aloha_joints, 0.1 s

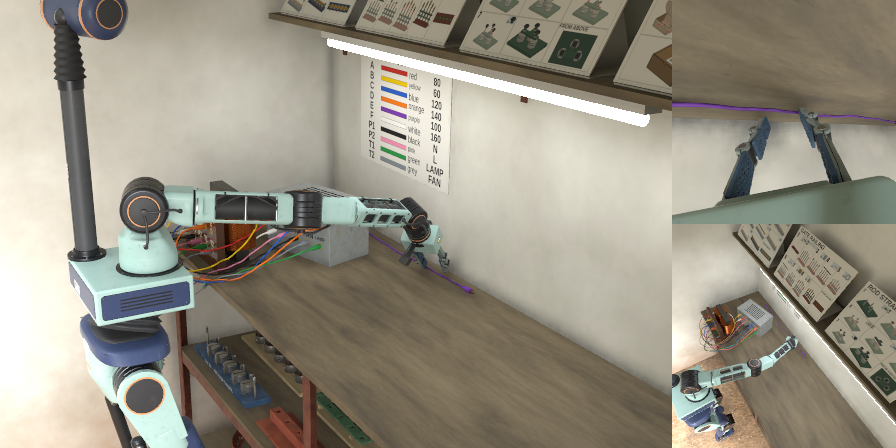R joints 19 95 72 36 -54 37 -36, 869 97 24, 55 42 -73, -61 79 -1, 53. Torso joints 423. Base. Camera -510 -1988 966, 43 84 -31, 89 -46 -1
[0.325, 1.656, 1.263, 0.623, -0.943, 0.643, -0.631, 0.38, 0.423, 0.000, 0.000, 0.000]

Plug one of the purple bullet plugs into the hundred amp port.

[0.325, 1.656, 1.263, 0.623, -0.943, 0.643, -0.631, 0.09, 0.423, 0.000, 0.000, 0.000]
